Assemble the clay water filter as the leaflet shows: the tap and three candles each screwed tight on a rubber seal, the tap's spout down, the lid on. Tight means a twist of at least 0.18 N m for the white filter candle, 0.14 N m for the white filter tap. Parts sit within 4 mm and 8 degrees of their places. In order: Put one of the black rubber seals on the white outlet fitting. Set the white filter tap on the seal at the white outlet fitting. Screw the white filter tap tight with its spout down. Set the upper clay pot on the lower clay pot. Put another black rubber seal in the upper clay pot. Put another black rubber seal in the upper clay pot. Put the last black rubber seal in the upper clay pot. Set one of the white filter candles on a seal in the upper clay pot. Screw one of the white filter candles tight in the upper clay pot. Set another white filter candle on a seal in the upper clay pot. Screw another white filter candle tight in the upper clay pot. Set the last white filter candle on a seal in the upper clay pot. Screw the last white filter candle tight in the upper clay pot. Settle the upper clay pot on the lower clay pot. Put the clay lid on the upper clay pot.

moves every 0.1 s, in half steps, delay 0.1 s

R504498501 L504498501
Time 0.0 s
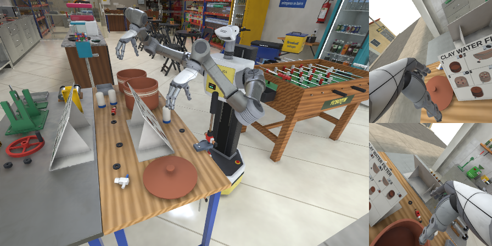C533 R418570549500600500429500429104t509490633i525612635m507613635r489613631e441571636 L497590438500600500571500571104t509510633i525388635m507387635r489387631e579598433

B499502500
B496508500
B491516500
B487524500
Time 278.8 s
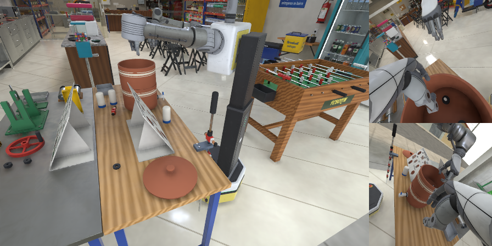C533 R444571643500600500469500405036t514525634i525577636m506577636r489543571e528543689 L424576586515599498525494403022t515476622i517422623m507453579r489457570e447522477

Lr500500501
hold
hold
hold
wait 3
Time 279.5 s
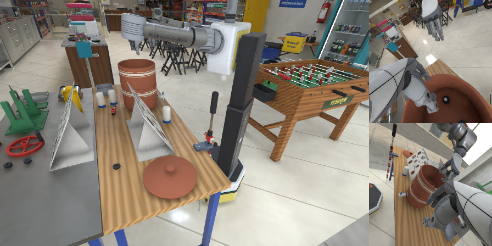C533 R444571643500600500469500405036t514525634i525577636m506577636r489543571e528543689 L424576586515599497525494403022t515476622i517423624m507453580r489457571e447522477

L503500501
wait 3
L502498499
L491496499502500506500
L473490497505500513500
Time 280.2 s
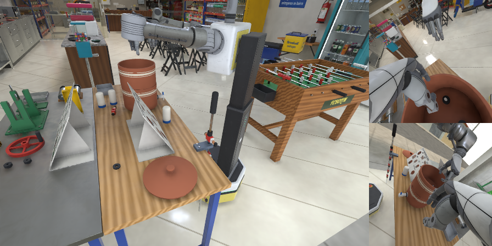C533 R444571643500600500469500405036t514525634i525577636m506577636r489543571e528543689 L424576586515599497525494403022t515476622i517423624m507453580r489457571e447522477

L451484494508498523500
L430478489512498532500
L412470481513498542500
L399458473512498551500
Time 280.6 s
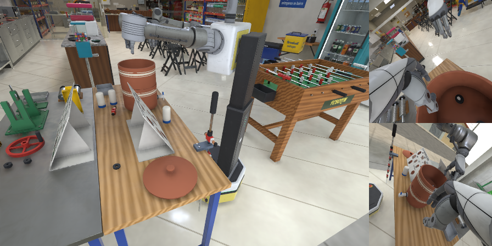C533 R444571643500600500469500405036t514525634i525577636m506577636r489543571e528543689 L412573585499600503526503404022t515476622i517423624m507453580r489457571e448522475

L391446463511502560500e516496475
L387434452508506567500e521490471
L391420442502508576500
L403412433496512582500
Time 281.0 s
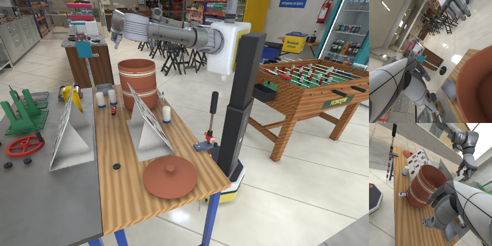C533 R444571643500600500470500405036t514525634i525577636m506577636r489543571e528543689 L387562577459590511519521404022t515476622i517423624m507453580r489457571e453521469

L419410430489516585500e527496464
L438410429479520589500e530492466
L460418432468526588500
L482434434458530583500
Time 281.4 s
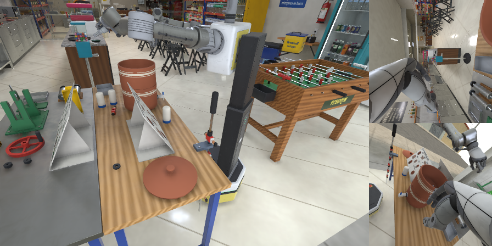C533 R444571643500600500469500405036t514525634i525577636m506577636r489543571e528543689 L366541562415551513495517402022t515476622i517423624m507453580r489457571e460519460

L499450439450530578500
L514476444441532571500
L521500448436534564500e532484476
L527522445433534554500e528490479
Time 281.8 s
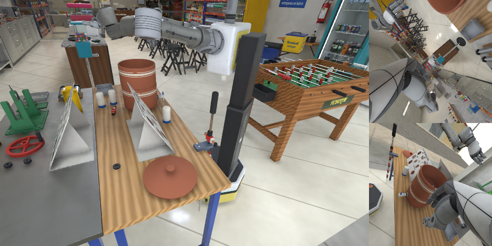C533 R444571643500600500469500405036t514525634i525577636m506577636r489543571e528543689 L364529550403503526474470408022t515476622i517423624m507453580r489457571e468516452

L529548438428530543500
L528556432429528534500
L527562428432526525500
L524562425436522517500
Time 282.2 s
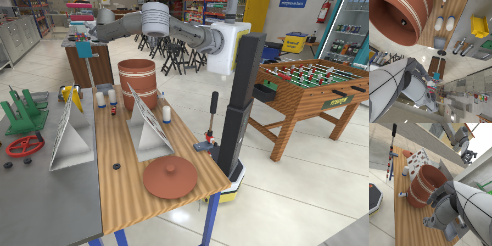C533 R444571643500600500469500405036t514525634i525577636m506577636r489543571e528543689 L370537538414490550476421443022t515476622i517423624m507453580r489457571e477512447

L520558427443518512500
L516550432451514507500
L515542441460512502500
L511528455470508500500
